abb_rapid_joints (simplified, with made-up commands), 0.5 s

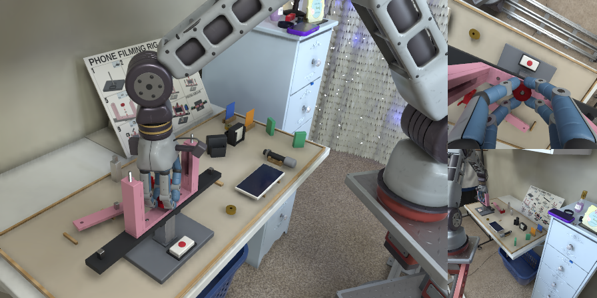R joints 6 37 93 2 55 -72, 856 -55 951, -8 4 -100, 43 90 0, 5, tips 19 -11 145, 18 10 146, -18 10 145, -18 -10 145. Torso joints 420. Base. Camera 940 519 1429, -28 -80 -52, -96 28 7
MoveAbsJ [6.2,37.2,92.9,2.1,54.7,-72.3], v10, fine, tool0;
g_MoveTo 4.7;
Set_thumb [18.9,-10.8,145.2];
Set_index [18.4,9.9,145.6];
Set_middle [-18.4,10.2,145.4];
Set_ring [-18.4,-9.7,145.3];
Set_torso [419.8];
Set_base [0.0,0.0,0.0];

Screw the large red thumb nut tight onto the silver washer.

MoveAbsJ [7.6,34.9,97.1,6.6,48.6,-10.3], v40, fine, tool0;
g_MoveTo 0.0;
Set_thumb [17.9,-4.8,142.2];
Set_index [18.4,-1.1,140.6];
Set_middle [-18.4,0.4,140.5];
Set_ring [-18.4,0.3,140.4];
Set_base [-0.1,0.1,0.0];
